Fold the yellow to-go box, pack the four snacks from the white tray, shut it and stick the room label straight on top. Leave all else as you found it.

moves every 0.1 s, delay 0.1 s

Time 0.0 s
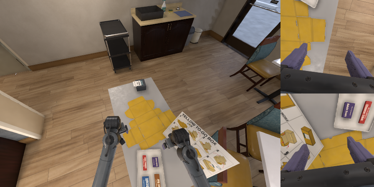C553 R551696286500600500406500466094e577650199 L465687301500600500406500466094e452650213 E480554

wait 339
R492518513502498501476
R484536527504497502500
R481541533505496502500
R482541532506496502500
R482541531506496503500
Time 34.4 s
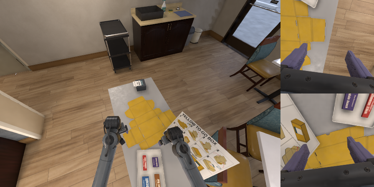C553 R545711297498600505408500461086e572653209 L465687301500600500406500466094e452650213 E480554

R481541531506496503500
R481541532506496503500
R482541532506496503500
R483540529506496502500
R486538524505497502500
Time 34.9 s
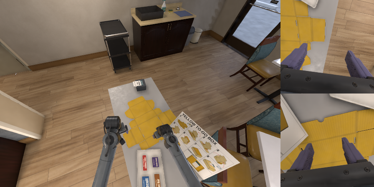C553 R535734314492599515411499455070e565655224 L465687301500600500406500466094e452650213 E480554

R492534515
R496529506
R499520501
R500511500
R500510499
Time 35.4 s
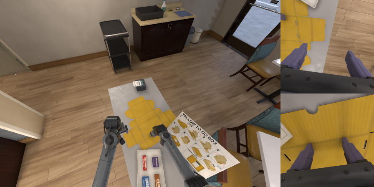C553 R532748320491598518412500453069e563655232 L465687301500600500406500466094e452650213 E480554

R499511499
R496512501500500502500
R492512503500502502500
R498501500500500500500
hold
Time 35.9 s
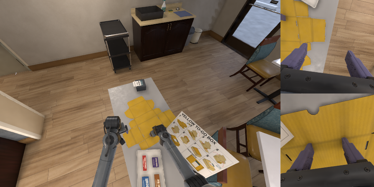C553 R532748320492598518411501454070e563655233 L465687301500600500406500466094e452650213 E480554

hold
hold
hold
hold
hold
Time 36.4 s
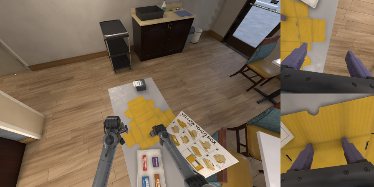C553 R531748320492598518411501454070e563655233 L465687301500600500406500466094e452650213 E480554

R500503500
R499505501
R498505501
R496505502501501501500
R495505502500503501500
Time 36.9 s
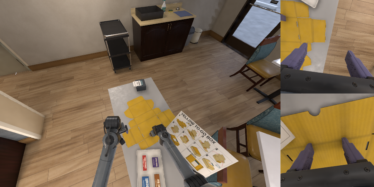C553 R531748321492598518411501454070e562655234 L465687301500600500406500466094e452650213 E480554

R494505502
R493506502501502500500
R493505501501502500500
R494505501500502501500
R494505502500503501500
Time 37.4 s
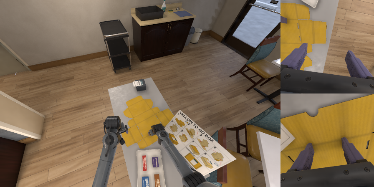C553 R529748322493598518410501457070e560654236 L465687301500600500406500466094e452650213 E480554

R494505502500503500500
R494505502500502501500
R495506501
hold
R499505500
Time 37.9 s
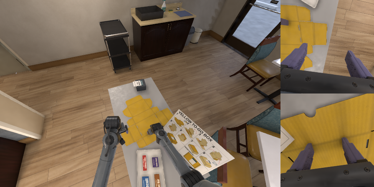C553 R527748323493598519408501460070e559654237 L465687301500600500406500466094e452650213 E480554

hold
hold
hold
hold
hold
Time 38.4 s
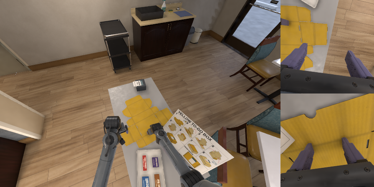C553 R527748323493598519408501460070e559654237 L465687301500600500406500466094e452650213 E480554

E500509
E500531
E500552
E500559
E500544
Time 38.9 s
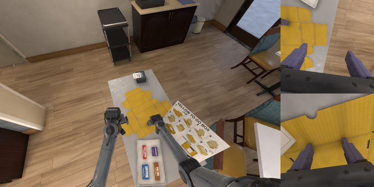C561 R527746325493598519408501460070e559652239 L465685303500600500406500466094e453648215 E480562

hold
hold
hold
hold
hold
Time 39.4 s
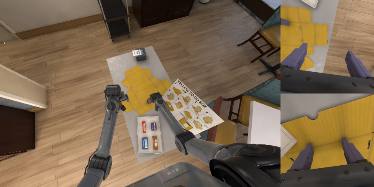C568 R527744328493598518408501460070e559650241 L465683305500600500406500466094e453646217 E480569

hold
hold
hold
hold
hold
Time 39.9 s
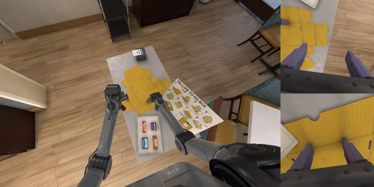C568 R526744328493598519408501460070e559650241 L465683305500600500406500466094e453646217 E480569

L499499501
L499496505502502502500
L498492510506504504500
L497488515508506506500
L498483520510508507500
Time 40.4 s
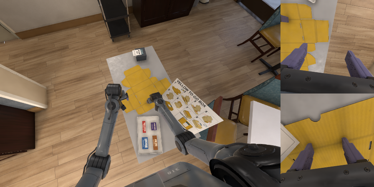C568 R527744327493598519408501460070e559650241 L464680309495600507404497471094e450646219 E480569

L498478525513510509500
L500475526515512511500
L503471528517514512500
L506469527518516512500
L509470524518519513500
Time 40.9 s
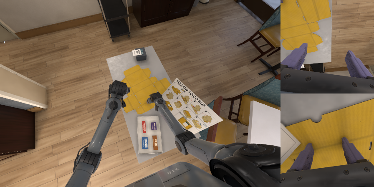C568 R527744327493598518408501460070e559650241 L465666324481590539402482492094e437641225 E480569

L513471521518521514500
R499500500500500500500 L496510492494493495500
L489523483
hold
hold
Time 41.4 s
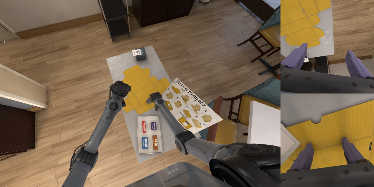C568 R526744327494598518408501460070e559650241 L466665325480589541402481493094e436641225 E480569

hold
R500503500
R500506501
R497506503
R494506504
